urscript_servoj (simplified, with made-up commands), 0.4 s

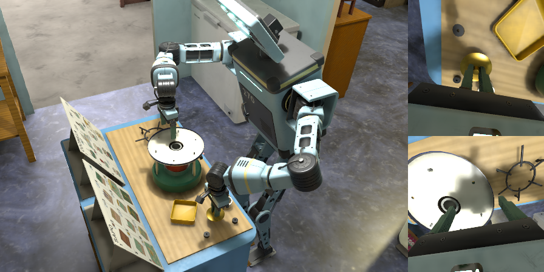R joints 109 23 -87 94 92 -93 71, 485 -74 222, 0 0 -100, 1 -100 0, 98. L joints 108 55 -113 107 -96 68 -127, 447 298 66, 0 -1 -100, 1 -100 1, 14. Torso joints 473. Base. Camera 937 1118 1247, -36 -68 -64, -89 45 2
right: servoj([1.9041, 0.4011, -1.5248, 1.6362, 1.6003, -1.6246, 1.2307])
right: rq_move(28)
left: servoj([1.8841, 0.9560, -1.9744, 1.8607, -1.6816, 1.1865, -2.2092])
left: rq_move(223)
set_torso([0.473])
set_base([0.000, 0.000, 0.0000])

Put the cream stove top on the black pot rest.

left: servoj([1.8777, 0.9548, -1.9751, 1.8561, -1.6857, 1.1825, -2.2197])
left: rq_move(255)
